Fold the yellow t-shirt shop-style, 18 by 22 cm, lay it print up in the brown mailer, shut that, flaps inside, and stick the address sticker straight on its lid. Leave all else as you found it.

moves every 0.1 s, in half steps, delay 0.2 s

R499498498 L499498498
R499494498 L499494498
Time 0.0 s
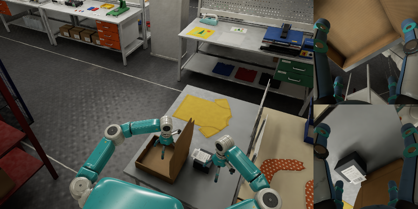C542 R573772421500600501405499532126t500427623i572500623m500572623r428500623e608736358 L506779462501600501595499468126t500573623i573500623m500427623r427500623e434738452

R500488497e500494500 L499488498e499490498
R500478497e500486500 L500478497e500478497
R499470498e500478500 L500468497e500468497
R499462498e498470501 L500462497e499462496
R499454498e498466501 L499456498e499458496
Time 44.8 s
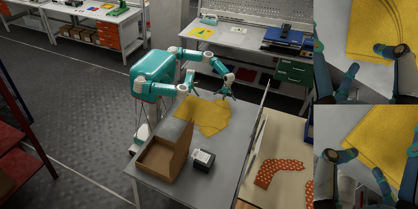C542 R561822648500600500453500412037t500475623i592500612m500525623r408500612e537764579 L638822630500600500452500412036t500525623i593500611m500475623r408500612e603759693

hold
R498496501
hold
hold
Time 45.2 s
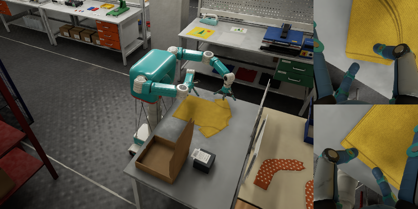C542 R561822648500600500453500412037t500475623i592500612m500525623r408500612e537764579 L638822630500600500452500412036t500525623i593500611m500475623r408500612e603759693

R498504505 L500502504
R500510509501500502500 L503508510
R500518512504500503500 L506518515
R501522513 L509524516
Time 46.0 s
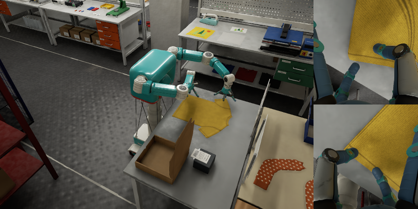C542 R561828651498600502453501412037t500475623i592500612m500525623r408500612e536768582 L640828633500600500453500412036t500525623i593500611m500475623r408500612e603762695

R498506501 L499506503
hold
hold
hold
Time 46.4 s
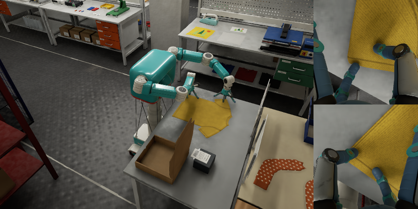C542 R561831652497600503453501412037t500475623i592500612m500525623r408500612e536772583 L640831634500600500452500412036t500525623i593500611m500475623r408500612e603764695

R498500501 L499500498m500499500
R498502501 L500502496
R498502501e496510497 L500502496
R498502501e496516500 L498504496t500501500m500499501
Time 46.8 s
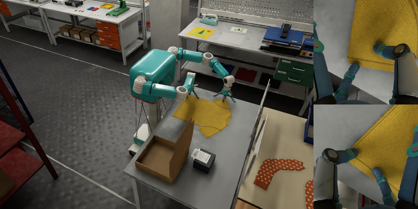C542 R561831652497600502453501412037t500475623i592500612m500525623r408500612e536772583 L640831634500600500452500412035t500525623i593500611m500475623r408500612e603764695

hold
Lt500502501
Lm500498501
R500500500
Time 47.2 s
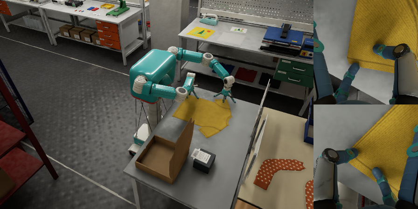C542 R561832652497600502453501412036t500475623i592500612m500525623r408500612e535774583 L641831633500600500453500412035t500524623i593500611m500475623r408500612e603764694

Rt500505500m500497500 Lt500497501m500502501
Rm500496500 L497502499t500496501m500504501
R499500498t500506500 L496502497t500495500
R498500496t500506500m500496501 L496504497t500494500m500505500
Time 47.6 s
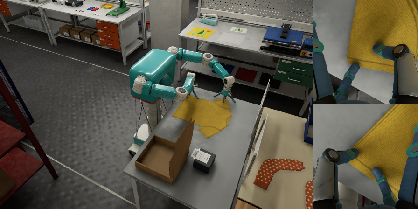C542 R561832652497600502453501412031t500479623i592500612m500523623r408500612e535774583 L641831633500600500453500412032t500522623i593500611m500477623r408500612e603764694

R495500496t500505500m500496501 L495504496t500494500m500505500
R495500496t500505500m500496501 L495502496t500495500m500505500
R496502493t500505500m500495500 L495502496t500495500m500504500
R496502493t500505500m500495500 L495502496t500495500m500504500
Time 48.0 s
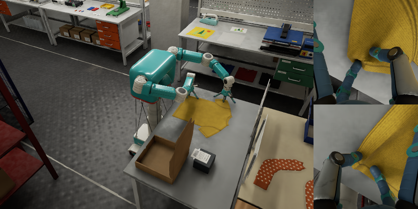C542 R561832651498600502453501412020t500485623i592500612m500518623r408500612e535774582 L640831632500600500453500412019t500515623i593500611m500483623r408500612e603764693

R496500493t500505500m500495500 L495502496t500495500m500504500
R497500495t500505500m500496500 L495502496t500495500m500504501
R497502495t500505500m500496500 L498502496t500495500m500504501
R495500496t500506499m500496500 L498502496t500496500m500504500
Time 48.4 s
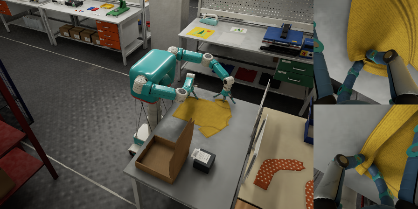C542 R560832650498600503453501412008t500491624i592500612m500512623r408500612e535774580 L639831631500600499453500412008t500509623i593500611m500487623r408500612e603764692

R497500495t500506499m500496500 L496502497t500495500m500504500
R498502496t500506499m500495500 Lt500495500m500505500
Rt500503499m500495500 Lt500495500
Rm500498499 L498504501t500493496m500510495
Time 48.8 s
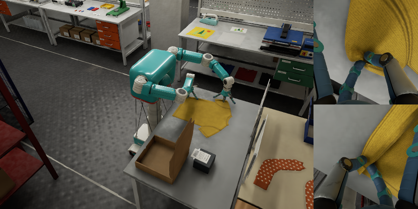C542 R560832649498600503453501412002t500494624i592500612m500510624r408500612e535774579 L639831630500600500453500412001t500505624i593500611m500490624r408500612e602764692

Rt500516490i503500498m500480487r497500498 Lt500479485i501500499m500529479r498500499
Rt500528479i501500500m500466470r499500500 Lt500469473i498500502m500541460r501500501
Rt500534468i497500502m500459454r503500502 Lt500466468i495500504m500543453r504500503
Ri494500504m500459455r506500504 Lt500467469i495500504r506500504
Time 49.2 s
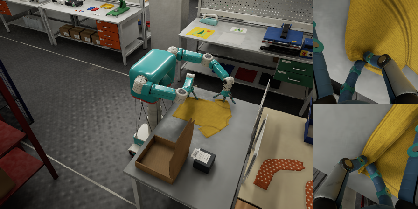C542 R560832649498600503453501412000t500495624i593500611m500508623r407500611e535774579 L639831630500600500453500412000t500504624i592500612m500490624r407500612e602764692

Ri495500504r505500504 Li495500504r506500504
Rt500533469i497500502r503500502 Li496500503r506500504
Li497500502r506500504
Lr506500503
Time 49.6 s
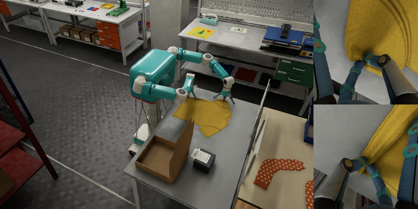C542 R560832649498600503453501412000t500496624i586500617m500508623r414500617e535774579 L639831630500600500453500412000t500504624i587500616m500490624r414500616e602764692

R500498500i498500501r502500501 L498498501r505500503
R499494498i497500502r503500502 L497490499i498500501r504500502
R497488499i497500502r503500502 L496480497r504500502
R497482499i497500502r503500502 L495470496i497500501
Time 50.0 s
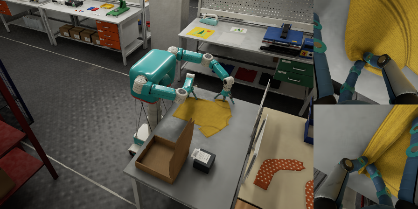C542 R560831649497600503453501412000t500496624i584500618m500508623r416500618e535774579 L639831630500600500452500412000t500504624i585500618m500490624r420500620e602764692

R496480497503500496500i499500500r501500500 L494466494i497500502
R497482495503500494500 L495468491i496500502r502500501
R495484496505500493500 L494470489i496500502
R495484496505500493500i497500501r503500501 L492472489i498500501
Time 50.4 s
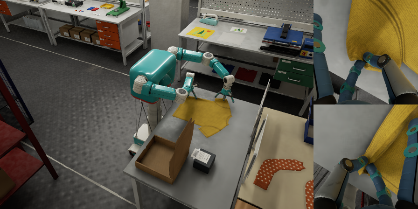C542 R559828648500600504453503412000t500496624i581500620m500508623r419500620e535772577 L638825629500600500453500412000t500504624i581500620m500490624r423500621e603761691

R495486496504500495500i496500502r504500502 L492476489i498500501
R496490497503502496500i495500502r505500502 L492482490i498500501r501500500
Ri496500502r504500502 L495490496
R498498501502500499500
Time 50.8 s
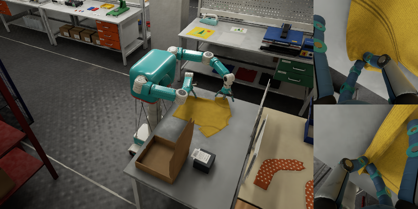C542 R559826647504600507452508412000t500495624i578500621m500508623r422500621e535771574 L637820626500600500452500412000t500504624i578500621m500490624r424500622e603758690

R498498501
hold
hold
hold
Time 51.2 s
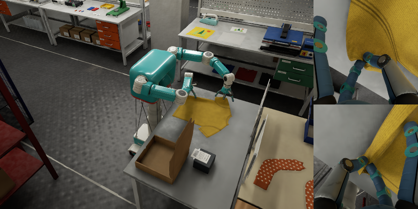C542 R559826647504600508452509412000t500495624i575500622m500508623r425500622e535772573 L637820626500600500453500412000t500504624i577500622m500490624r425500622e603758690

R497496499502500499500 L495490496
R496494497504500498500 L492482489
R496492497505500497500 L489474481
R496492497507500496500 L487472477
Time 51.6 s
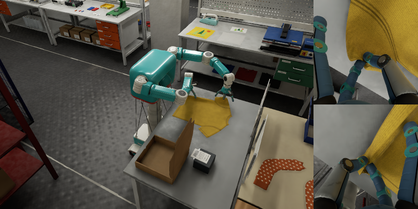C542 R559825647505599509453510413000t500495624i575500622m500508623r425500622e534772572 L636818625500600500453500412000t500504624i577500622m500490624r425500622e602757689

R497492495508500493500 L484472475
R494492494510500492500 L482474471
R493492492511500494500 L482476467499500498500
R493494492512500493500 L479480466
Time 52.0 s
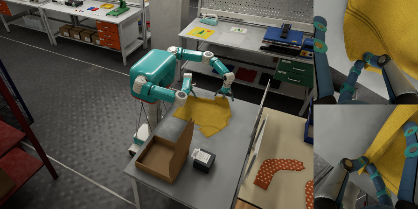C542 R558824646509598515453517413000t500495624i575500622m500508623r425500622e533773568 L633813619500600500453500412000t500504624i577500622m500490624r425500622e601755685

R494494489512500493500 L479482466498500496500
R492494490512500493500 L478484464497500495500
R492496489512500493500m500459456 L477488462496500493500
R492498489512500493500 L477492462496500493500
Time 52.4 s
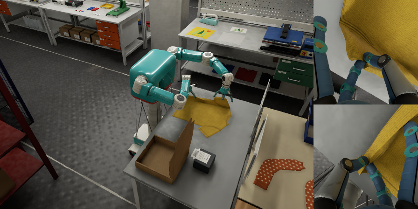C542 R557823644513596524454528415000t500495624i575500622m500508623r425500622e530775561 L629810611502600498452500412000t500504624i577500622m500490624r425500622e599753679

R492498489512500493500 L477496462497500495500
R492498489511500494500 L477502462497500495500
R492500489511500494500 L478508464497500495500
R492502489511500494500 L478510464497500495500
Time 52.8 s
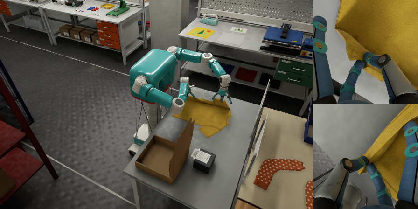C542 R556823642518593533456537418000t500495624i575500622m500508623r425500622e526778554 L624810603507600496453500412000t500504624i577500622m500490624r425500622e597753674

R492504490511500494500 L478514464497500495500
R492504490509500495500 L479516466497500495500
R492506490509500495500 L480518468497500495500
R492506490511500494500 L481518469497500495500
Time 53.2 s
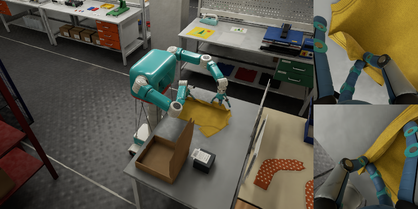C542 R555824639521589540457545422000t500495624i575500622m500508623r425500622e522782548 L620813595510599494453500412000t500504624i577500622m500490624r425500622e594755668

R492506490511500494500 L481520469497500495500
R492506490509500495500 L481524469
R493506492507500496500 L484524475498500496500
R494506494507500496500 L486522478
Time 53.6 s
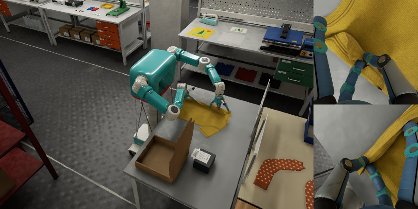C542 R554826637525585546459552425000t500495624i575500622m500508623r425500622e517785544 L616818588513599493453500412000t500504624i577500622m500490624r425500622e589758662

R495504496507500496500 L488518482498500496500
R495502496505500497500 L490514485
hold
R498498501 L497500499
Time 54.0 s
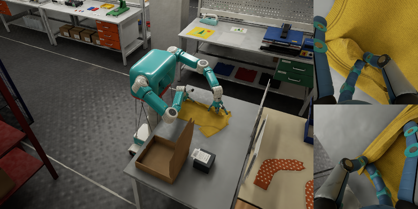C542 R553827636527582550461557428000t500495624i575500622m500508623r425500622e513788541 L614823584515598492453500412000t500504624i577500622m500490624r425500622e586760658

hold
hold
hold
L500496500
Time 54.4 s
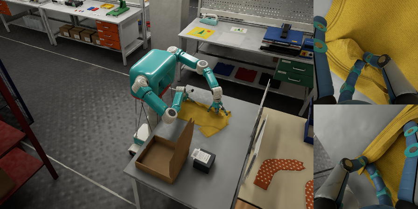C542 R553827636527582550461557428000t500495624i575500622m500508623r425500622e513788541 L614823583515598492453500412000t500504624i577500622m500490624r425500622e586761657

R498498501
R498500501
hold
R499498503
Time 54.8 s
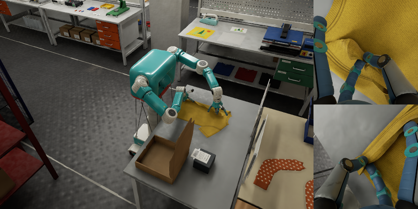C542 R553827636527582550461557428000t500495624i575500622m500508623r425500622e513788541 L614823583515598492453500412000t500504624i577500622m500490624r425500622e586761657

hold
hold
R499494503497500499500 L502488508501500502500
R500490504494500501500 L507478517
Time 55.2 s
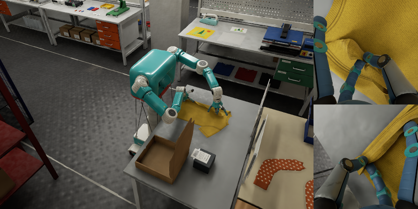C542 R553827636527582550461557428000t500495624i575500622m500508623r425500622e513788541 L614823583515598492453500412000t500504624i577500622m500490624r425500622e586761657

R502488508491500505500 L511470524501500502500
R503488510489500506500 L514468529502500504500
R506488511489500506500 L517468534503500505500
R507488512488500507500 L518468538503500505500
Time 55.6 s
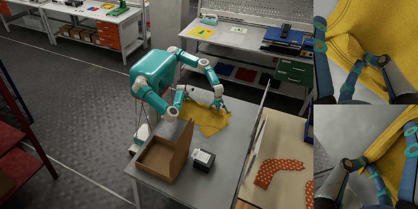C542 R553826637525586545459552425000t500495624i575500622m500508623r425500622e517785544 L616818588514599493453500412000t500504624i577500622m500490624r425500622e589758661

R508490514486500508500 L521468543503500505500
R507492517484500509500 L522470545504500507500
R507492517484500509500 L522474545504500507500
R506494515484500509500 L522478545504500507500
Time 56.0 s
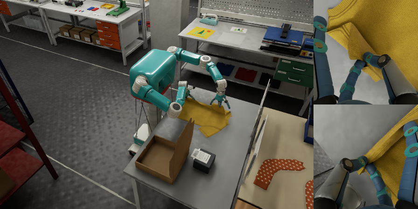C542 R555824640520591536456541420000t500495624i575500622m500508623r425500622e524781551 L621812597509599495453500412000t500503624i577500622m500490624r425500622e594754669

R506494515482500510500 L524484548504500507500
R507496517481500511500 L524492548504500507500
R507502517481500511500 L524500548504500507500
R507508517479500512500 L524506548503500505500
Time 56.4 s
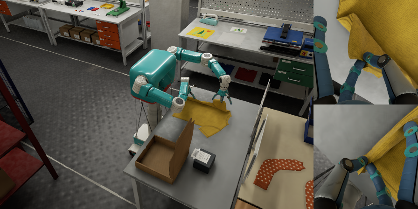C542 R557824643513596524454527415000t500495624i575500622m500508623r425500622e530776560 L626809607504600498453500412000t500503624i577500622m500490624r425500622e598753676

R506512515479500512500 L523510547503500505500
R505514513481500511500 L522514545
R502516508484500509500 L519518540
R501516506487500505500 L517520534
